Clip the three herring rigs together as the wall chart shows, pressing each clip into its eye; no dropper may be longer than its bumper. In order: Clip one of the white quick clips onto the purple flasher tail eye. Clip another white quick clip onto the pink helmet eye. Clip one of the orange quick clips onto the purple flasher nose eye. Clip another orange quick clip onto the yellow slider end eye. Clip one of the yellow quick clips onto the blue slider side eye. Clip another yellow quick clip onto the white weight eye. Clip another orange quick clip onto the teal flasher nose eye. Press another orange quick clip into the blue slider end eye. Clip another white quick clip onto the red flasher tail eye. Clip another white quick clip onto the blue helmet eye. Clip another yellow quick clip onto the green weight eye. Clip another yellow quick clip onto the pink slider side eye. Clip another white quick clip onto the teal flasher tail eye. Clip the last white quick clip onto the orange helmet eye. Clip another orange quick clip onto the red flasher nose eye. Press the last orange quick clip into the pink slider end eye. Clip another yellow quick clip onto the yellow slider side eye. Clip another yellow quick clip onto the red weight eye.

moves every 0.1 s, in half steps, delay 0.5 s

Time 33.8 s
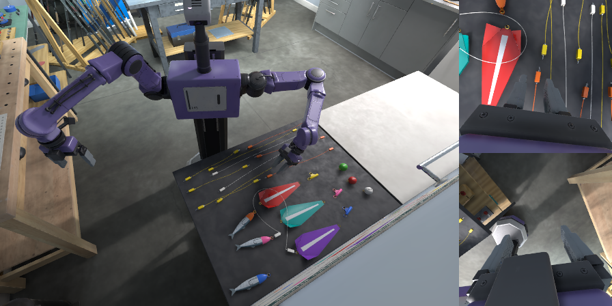C554 R362672358500600500400500495094e413606424 L558724382449582474455501590034e608663476

L484508494500498500489
L466518485
L452528481500496500500
L452534481
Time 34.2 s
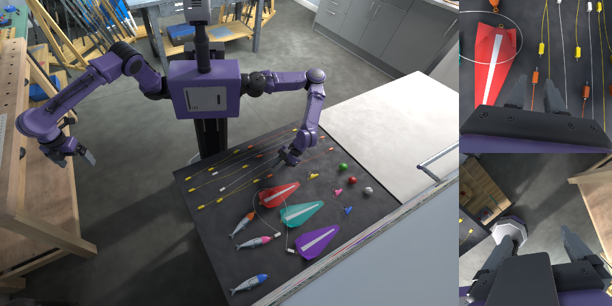C554 R362672358500600500400500495094e413606424 L557726383447581475458500591034e608664475

L464534485498496500500
L480530491
hold
L498510500500500500477
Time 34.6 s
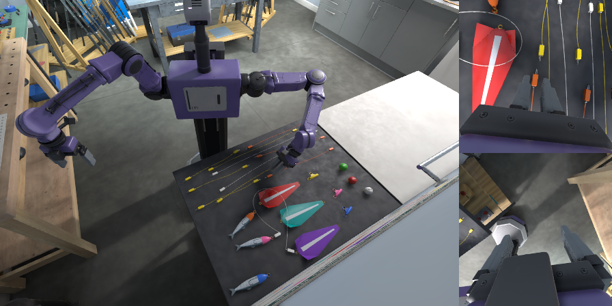C554 R362671358500600500400500495094e413606424 L555728382447581475457500590023e608664474

hold
hold
hold
L500498500
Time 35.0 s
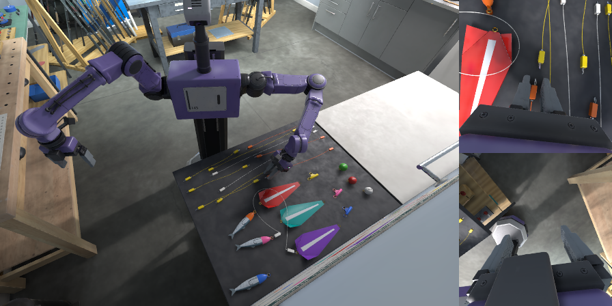C554 R362672358500600500400500495094e413606424 L549733379447581474455500590023e609667469

L500482500
L502462496500496500500
L518428484500486500500
L541404469500474500500
L575402446500464500500
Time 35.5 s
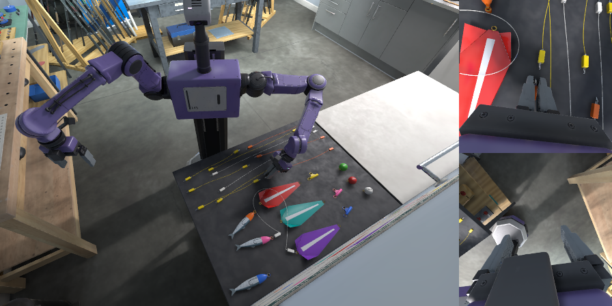C554 R362672358500600500400500495094e413606424 L549734379447581474456500590010e608667469

L604416427500458500500
L624440411500454500500
L634458403500452500500
L639474399500452500500
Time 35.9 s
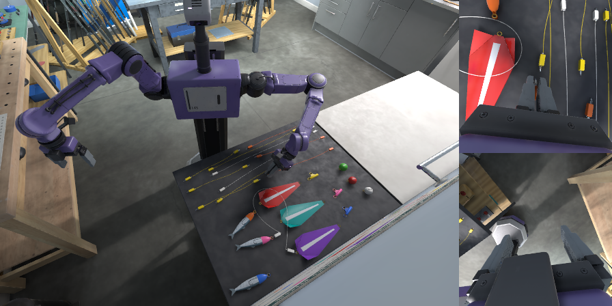C554 R362672358500600500400500495094e413606424 L550727378448581472452500588010e608667470

L641484398500450498500
L641492398498450498500
Re500500500 L643500398498450498500e492524432
L643506398498450498500
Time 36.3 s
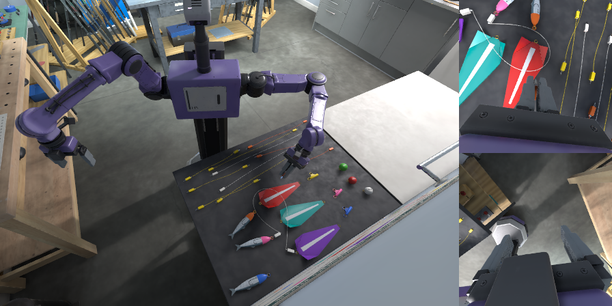C554 R362672358500600500400500495094e413606424 L566715367456581462434500575010e608665471

L643516398500450498500
L639530399500450498500
L632548403500452498500
L608570421498454498500
